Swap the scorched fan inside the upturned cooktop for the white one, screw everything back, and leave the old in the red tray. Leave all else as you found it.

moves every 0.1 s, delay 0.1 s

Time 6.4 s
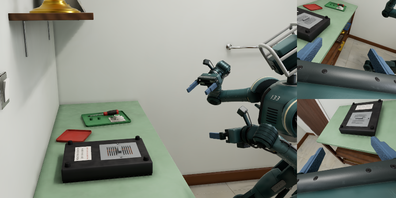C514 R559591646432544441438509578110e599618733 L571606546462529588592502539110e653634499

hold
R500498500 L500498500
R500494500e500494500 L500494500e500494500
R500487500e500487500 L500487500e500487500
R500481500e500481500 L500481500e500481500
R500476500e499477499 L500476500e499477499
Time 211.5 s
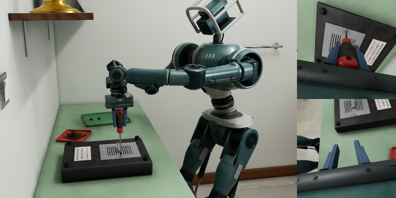C514 R463607682520565426403500474036e505608760 L471611582500600500406500466031e546560581

hold
L500500500
hold
L500503500
L500505500
L500507500
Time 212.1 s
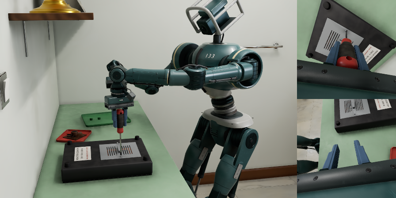C514 R463607682520565426403500474036e505608760 L471612582500600500411500453031e546561581

L500506500500504500500
L500507500500524500500
L499507500500546500500
L499507500500557499500
L499507500500559499500
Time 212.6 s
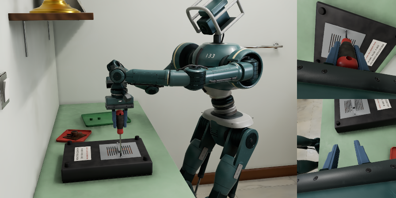C514 R463607682520565426403500474036e505608760 L471612582500600499403500474031e546561581

L499507500500560500500
L500507500500561500500
L499507500500560500500
L499507500500561500500
L499507500500560500500
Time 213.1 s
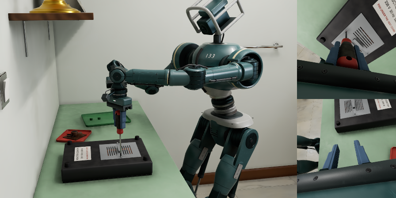C514 R463607682520565426403500474036e505608760 L471612582500600500438500578031e546560582

L499507500500561501500
L499507500500561501500
L499507500500560501500
L499507500500561500500
L499507500500562500500
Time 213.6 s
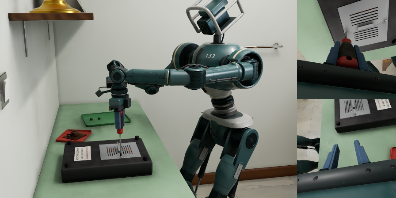C514 R463607682520565426403500474036e505608760 L471612583500600500538500593031e546560581

L499507500501560501500
L500507500501561501500
L500507500501562501500
L499507500500562500500
L499507500501560500500
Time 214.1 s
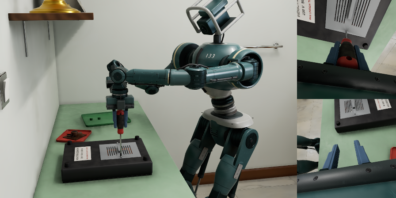C514 R463607682520565426403500474036e505608760 L472612582500600500600500510031e546560580

L499507500501561500500
L500507500501561500500
L499506501501558500500
L499502501501538500500
L500498501501511500500
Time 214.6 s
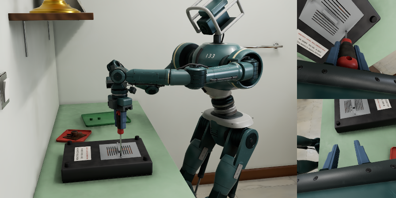C514 R463607682520565426403500474036e505608760 L472613582500600500558500419031e546560580

L500496502501480500500
L500496502501455500500
L499498501500443500500
L499500500500440500500
L499500500500440501500
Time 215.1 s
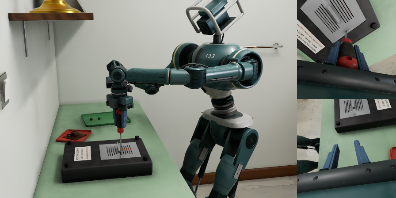C514 R463607682520565426403500474036e505608760 L472611583500600501579501439031e546559580

L500500501500440501500
L500500501500440500500
L499500500500440500500
L499500499500441500500
L499500499500441500500e499504501
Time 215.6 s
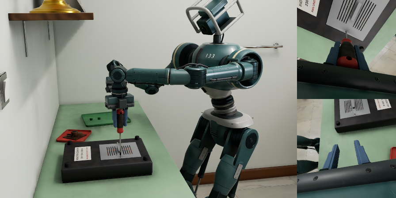C514 R463607682520565426403500474036e505608760 L471612583499600500591500540031e546559580

L499499500501441500500
L499500500500440500500
L499499499500440501500
L500500499500439501500
L500500499500440500500
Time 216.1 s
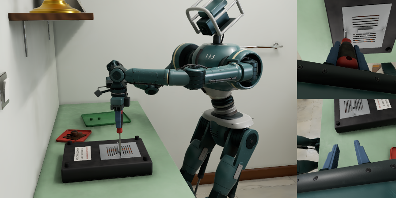C514 R463607682520565426403500474036e505608760 L471611583499600500498500600031e546560581

L500500499500440500500
L500500500500440500500
L501500499501440500500
L501500499501440500500
L501500499500440500500
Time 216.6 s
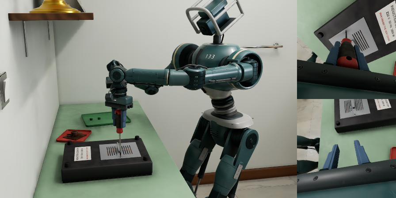C514 R463607682520565426403500474036e505608760 L471612582500600499417500555031e546561581

L501501500500439500500
L501502500500444500500
L501505500500464500500
L500508500500489500500
L500507500500521500500
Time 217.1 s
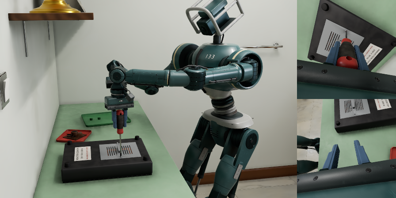C514 R463607682520565426403500474036e505608760 L471612582500600500409500459031e546561581

L499507500500546500500
L499507500500558499500
L499507500500561499500
L499507500500561500500
L499507500500561500500
